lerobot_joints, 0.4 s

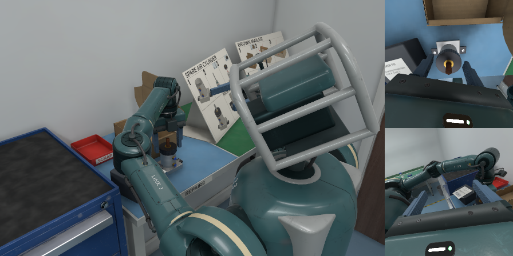R joints 44 38 17 133 -72 83 3, 328 -165 1136, 34 93 -12, 94 -34 1, 110. L joints 102 -10 -86 52 -81 99 -138, 500 -96 936, 0 0 -100, -34 -94 0, 71. Torso joints 253. Base. Camera -176 521 1493, 60 -65 -47, -73 -68 1
{"right_j1.pos": 44.5, "right_j2.pos": 37.7, "right_j3.pos": 16.7, "right_j4.pos": 133.1, "right_j5.pos": -71.7, "right_j6.pos": 82.7, "right_j7.pos": 2.9, "right_grip.pos": 100, "left_j1.pos": 102.4, "left_j2.pos": -9.7, "left_j3.pos": -86.1, "left_j4.pos": 51.5, "left_j5.pos": -81.4, "left_j6.pos": 98.9, "left_j7.pos": -137.8, "left_grip.pos": 64, "t1.pos": 252.7, "forward.pos": 0.0, "left.pos": 0.0, "turn_left.pos": 0.0}

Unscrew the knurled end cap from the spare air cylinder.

{"right_j1.pos": 44.5, "right_j2.pos": 37.7, "right_j3.pos": 16.7, "right_j4.pos": 133.1, "right_j5.pos": -71.7, "right_j6.pos": 82.7, "right_j7.pos": 2.9, "right_grip.pos": 100, "left_j1.pos": 102.5, "left_j2.pos": -9.6, "left_j3.pos": -86.1, "left_j4.pos": 51.5, "left_j5.pos": -81.4, "left_j6.pos": 99.0, "left_j7.pos": -137.9, "left_grip.pos": 26, "t1.pos": 252.7, "forward.pos": 0.0, "left.pos": -0.1, "turn_left.pos": 0.0}
